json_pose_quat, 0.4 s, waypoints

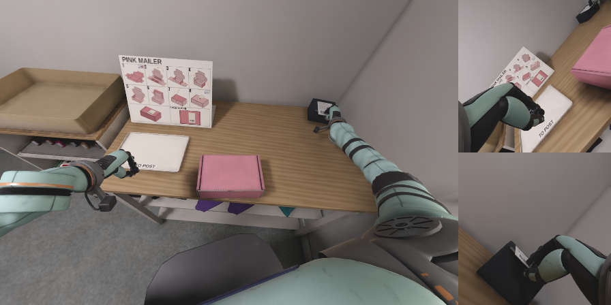R 577 -683 879, 61 -39 -69, 58 -38 72, 7, tips 13 28 105, 18 47 106, 4 48 105. L 410 165 979, 19 -8 -98, -89 41 -21, 0, tips 12 -33 104, 18 -40 105, 4 -41 105. Base. Camera 127 -23 1370, 56 -19 -80, -28 -96 3
{"right": {"position": [0.577, -0.683, 0.879], "rotation": [0.344, 0.808, 0.439, 0.187], "gripper": 0.007, "thumb": [0.013, 0.028, 0.105], "index": [0.018, 0.047, 0.106], "middle": [0.004, 0.048, 0.105]}, "left": {"position": [0.410, 0.165, 0.979], "rotation": [0.060, -0.535, 0.838, -0.084], "gripper": 0.000, "thumb": [0.012, -0.033, 0.104], "index": [0.018, -0.040, 0.105], "middle": [0.004, -0.041, 0.105]}, "base": [0.000, 0.000, 0.000]}

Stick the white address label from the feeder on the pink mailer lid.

{"right": {"position": [0.578, -0.684, 0.878], "rotation": [0.345, 0.810, 0.436, 0.183], "gripper": 0.000, "thumb": [0.014, 0.034, 0.103], "index": [0.018, 0.039, 0.103], "middle": [0.004, 0.045, 0.104]}, "left": {"thumb": [0.012, -0.036, 0.102], "middle": [0.004, -0.041, 0.104]}, "base": [0.000, 0.000, 0.001]}
